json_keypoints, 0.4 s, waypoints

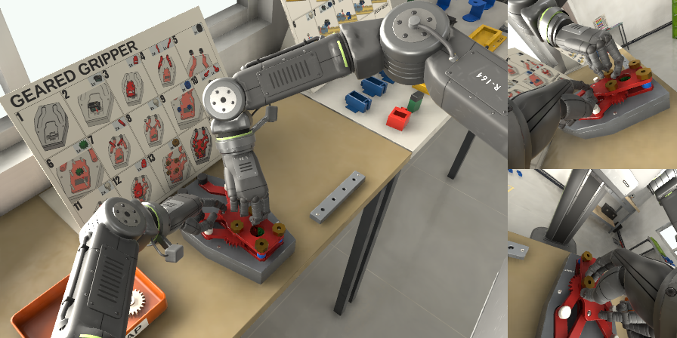R 490 -92 77, 0 -1 -100, -83 55 0, 19, tips 13 23 105, 20 55 106, 5 54 105, -8 34 56, -18 33 50. L 539 -15 54, -21 -27 -94, -21 95 -23, 0, tips 28 -65 79, 25 -93 101, 5 -34 54, -8 -31 50, -19 -31 46. Base. Camera 199 316 701, 40 -56 -72, -80 -59 1
{"right": {"points": [490.1, -91.2, 197.0, 506.4, -102.7, 77.0, 473.7, -81.1, 76.9], "thumb": [12.6, 22.8, 104.9], "index": [20.2, 55.1, 105.7], "middle": [5.2, 54.0, 105.5], "ring": [-8.5, 33.9, 55.7], "little": [-18.2, 32.8, 49.9]}, "left": {"points": [564.7, 18.2, 166.5, 537.3, -5.2, 51.6, 541.5, -24.2, 56.2], "thumb": [27.8, -65.3, 79.2], "index": [24.7, -93.1, 101.4], "middle": [4.5, -33.9, 53.7], "ring": [-8.3, -31.2, 49.5], "little": [-18.8, -31.3, 45.8]}, "base": [0.0, 0.0, 0.000]}

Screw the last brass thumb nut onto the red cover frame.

{"right": {"points": [490.5, -91.4, 196.8, 499.1, -97.9, 76.8, 481.6, -86.3, 76.8], "thumb": [13.7, 35.1, 102.2], "index": [18.8, 48.1, 104.1], "middle": [5.1, 48.1, 103.9], "ring": [-8.3, 33.9, 52.5], "little": [-17.2, 32.8, 47.3]}, "left": {"points": [564.6, 14.6, 163.2, 537.2, -6.7, 47.9, 541.3, -25.8, 52.2], "thumb": [27.7, -65.9, 79.8], "index": [23.7, -91.7, 102.2], "middle": [4.5, -33.8, 53.5], "ring": [-7.9, -31.5, 49.8], "little": [-18.3, -31.4, 46.3]}, "base": [-0.8, 0.0, 0.000]}
